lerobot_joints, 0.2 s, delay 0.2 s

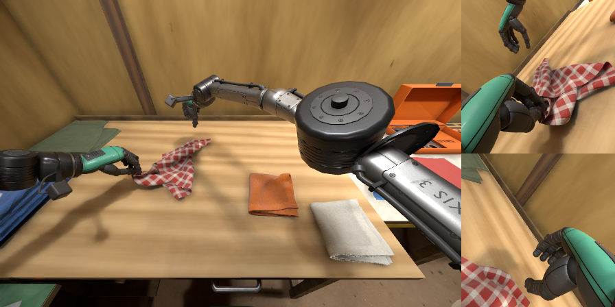R joints 108 -11 -114 35 102 -32 17, 715 157 954, 21 14 -97, 80 54 25, 38, tips 15 20 125, 21 73 125, 4 73 125, -13 74 122, -28 76 109. L joints 2 112 -19 118 5 10 88, 492 308 894, 27 -19 -94, -78 54 -33, 0, tips 15 -54 119, 23 -56 126, 4 -54 125, -13 -49 122, -28 -51 110. Torso joints 206. Base. Head 0 32. Camera 164 0 1262, 75 0 -66, 0 -100 0
{"right_j1.pos": 107.9, "right_j2.pos": -10.9, "right_j3.pos": -114.2, "right_j4.pos": 35.2, "right_j5.pos": 102.3, "right_j6.pos": -31.8, "right_j7.pos": 16.8, "right_grip.pos": 39, "right_thumb_x.pos": 14.7, "right_thumb_y.pos": 20.4, "right_thumb_z.pos": 124.7, "right_index_x.pos": 21.0, "right_index_y.pos": 73.0, "right_index_z.pos": 125.5, "right_middle_x.pos": 4.0, "right_middle_y.pos": 73.5, "right_middle_z.pos": 125.4, "right_ring_x.pos": -12.6, "right_ring_y.pos": 73.8, "right_ring_z.pos": 121.7, "right_little_x.pos": -27.8, "right_little_y.pos": 75.6, "right_little_z.pos": 109.4, "left_j1.pos": 2.3, "left_j2.pos": 112.4, "left_j3.pos": -18.9, "left_j4.pos": 118.2, "left_j5.pos": 5.0, "left_j6.pos": 9.7, "left_j7.pos": 87.9, "left_grip.pos": 0, "left_thumb_x.pos": 14.9, "left_thumb_y.pos": -54.1, "left_thumb_z.pos": 118.7, "left_index_x.pos": 23.0, "left_index_y.pos": -56.0, "left_index_z.pos": 126.1, "left_middle_x.pos": 4.0, "left_middle_y.pos": -54.5, "left_middle_z.pos": 125.2, "left_ring_x.pos": -12.6, "left_ring_y.pos": -49.3, "left_ring_z.pos": 121.7, "left_little_x.pos": -27.9, "left_little_y.pos": -51.3, "left_little_z.pos": 109.5, "t1.pos": 206.5, "forward.pos": 0.0, "left.pos": 0.0, "turn_left.pos": 0.0, "pan.pos": 0.1, "tilt.pos": 31.6}

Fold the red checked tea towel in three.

{"right_j1.pos": 108.9, "right_j2.pos": -8.6, "right_j3.pos": -112.6, "right_j4.pos": 39.7, "right_j5.pos": 97.8, "right_j6.pos": -32.5, "right_j7.pos": 21.0, "right_grip.pos": 41, "right_thumb_x.pos": 14.7, "right_thumb_y.pos": 19.4, "right_thumb_z.pos": 124.7, "right_index_x.pos": 21.3, "right_index_y.pos": 73.7, "right_index_z.pos": 125.7, "right_middle_x.pos": 4.0, "right_middle_y.pos": 74.0, "right_middle_z.pos": 125.4, "right_ring_x.pos": -12.6, "right_ring_y.pos": 74.4, "right_ring_z.pos": 121.7, "right_little_x.pos": -27.8, "right_little_y.pos": 76.6, "right_little_z.pos": 109.4, "left_j1.pos": 2.7, "left_j2.pos": 112.6, "left_j3.pos": -19.1, "left_j4.pos": 118.4, "left_j5.pos": 5.1, "left_j6.pos": 9.7, "left_j7.pos": 87.9, "left_grip.pos": 0, "left_thumb_x.pos": 19.1, "left_thumb_y.pos": -71.4, "left_thumb_z.pos": 108.0, "left_index_x.pos": 19.4, "left_index_y.pos": -36.3, "left_index_z.pos": 116.7, "left_middle_x.pos": 4.8, "left_middle_y.pos": -45.2, "left_middle_z.pos": 120.6, "left_ring_x.pos": -12.6, "left_ring_y.pos": -50.1, "left_ring_z.pos": 121.7, "left_little_x.pos": -27.9, "left_little_y.pos": -51.2, "left_little_z.pos": 109.5, "t1.pos": 205.5, "forward.pos": 0.1, "left.pos": 0.2, "turn_left.pos": 0.0, "pan.pos": 0.0, "tilt.pos": 31.7}
